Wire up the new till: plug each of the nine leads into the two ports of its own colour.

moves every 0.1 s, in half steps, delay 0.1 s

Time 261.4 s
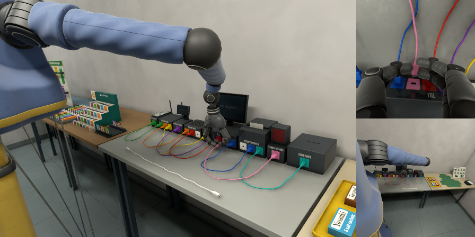C518 R538631536509600505430503571007t500483659i515510661m485515661e511505433

R507494506505500509500i500484490m500484491
R515492512507498514500
R520492514511498517500t500519487i500483489m500483490
R519492516509498514500
R515494512
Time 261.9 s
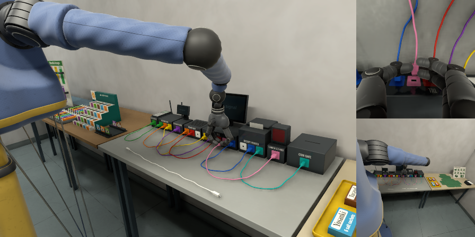C518 R540630538499600509429493570007t500483659i515510661m485515661e511505434

R508496510501500502500t500520487i500482489m500482490
R505496507
Rt500521486i500481488m500481489
R501498504
hold
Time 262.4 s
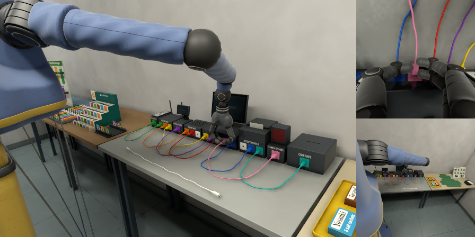C518 R543630540496599511429489570007t500483659i515510662m485515661e511506435

hold
R504498505502500499500
R505498509
R509498512503500497500
R512500515505500496500
R512500515503500497500
hold
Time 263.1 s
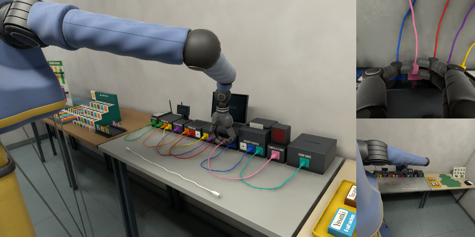C518 R544630541497599513429489569006t500484659i515510662m485515661e511506435

hold
R500498504
R496498500502500499500
R492498496
hold
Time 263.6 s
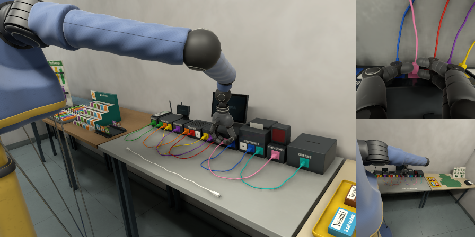C518 R544630542498599514429489569006t500484659i515510663m485515661e511506435

hold
Rt500516490i500485490m500485492
Rt500506497i500495497m500495498
Rt500499500i500501500m500501500
Rt500498500i500502500m500502500
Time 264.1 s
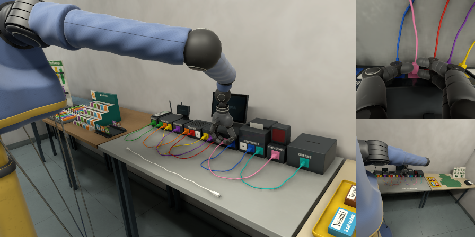C518 R544630542498599514429489569007t500484659i515510663m485515662e511506434

Rt500496500i500504500m500504500
Rt500495500i500505500m500505500
Rt500490500i500512498m500507499
Rt500490500i500510498m500504499
Rt500491501i500506498m500502499
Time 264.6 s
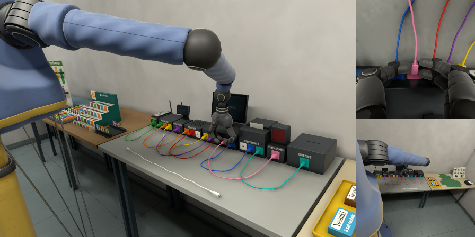C518 R544630542498599514429489569021t500477658i515519662m485522661e511506434

hold
R497498497t500496502
R495490493500502500500
R491482486500504500500t500498503e500486487
R480472465500512500500t500500502
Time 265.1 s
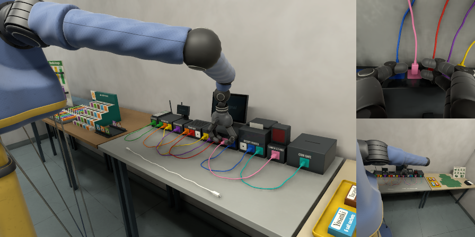C518 R543629541499599513429489570029t500471659i515522660m485522660e511506434

R470466443499522498500t500505500
R461470418499538496500t500505499
R458476403497552497500t500504499
R459482394497560497500
R462486392495564498500
